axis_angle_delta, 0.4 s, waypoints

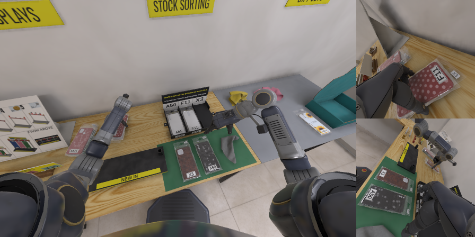R 401 -189 153, 0 0 -100, 0 100 0, 72, tips 15 -12 123, 15 104 124, 6 44 74, -10 40 66, -22 39 59. L 530 379 21, 0 0 -100, 0 -100 0, 60, tips 15 5 125, 15 -97 126, 6 -44 71, -10 -40 63, -21 -40 57. Base. Head 0 53. Camera 108 0 655, 60 0 -80, 0 -100 0

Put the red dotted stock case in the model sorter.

right position: 0.0 0.0 0.0; gripper: 7.1; thumb: 0.0 0.1 0.0; index: 0.0 0.0 0.0; middle: 0.0 0.0 0.0; ring: 0.0 0.0 0.0; little: 0.1 0.0 0.0
left position: 0.0 0.1 2.6; gripper: 4.5; thumb: 0.0 -0.7 0.1; index: 0.0 0.6 0.1; middle: 0.0 0.0 -0.5; ring: 0.0 0.0 -0.4; little: 0.0 0.0 -0.3
base: 0.0 0.0 0.0
head: 0.2 0.0
